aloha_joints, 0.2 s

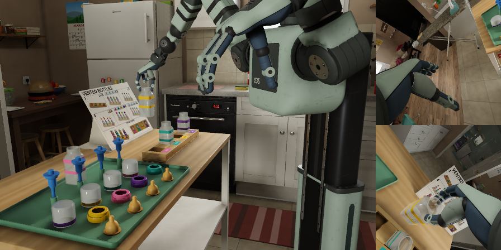R joints 156 19 -60 113 -28 -3 -17, 373 -554 282, 0 0 -100, 86 -50 0, 36, tips 13 14 104, 20 63 105, 6 62 105, -9 36 46. L joints 153 -8 -77 119 -69 -18 -22, 385 407 396, 0 0 -100, -100 0 0, 81, tips 13 10 103, 18 -89 104, 3 -90 105, -11 -90 102. Torso joints 792. Base. Camera 571 820 442, -26 -94 -23, -96 27 -1
[2.668, -0.133, -1.338, 2.075, -1.205, -0.311, -0.376, 1.00, 0.013, 0.010, 0.103, 0.018, -0.089, 0.104, 0.003, -0.090, 0.105, -0.011, -0.090, 0.102, 2.727, 0.335, -1.051, 1.970, -0.483, -0.054, -0.298, 0.44, 0.013, 0.014, 0.104, 0.020, 0.063, 0.105, 0.006, 0.062, 0.105, -0.009, 0.036, 0.046, 0.792, 0.000, 0.000, 0.000]

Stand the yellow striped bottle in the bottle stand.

[2.669, -0.134, -1.338, 2.076, -1.205, -0.311, -0.375, 1.00, 0.013, 0.010, 0.103, 0.018, -0.089, 0.104, 0.003, -0.090, 0.105, -0.011, -0.090, 0.102, 2.713, 0.393, -1.248, 1.930, -0.659, -0.087, -0.379, 0.26, 0.014, 0.034, 0.100, 0.019, 0.052, 0.103, 0.005, 0.051, 0.102, -0.008, 0.036, 0.046, 0.791, 0.000, 0.000, 0.000]
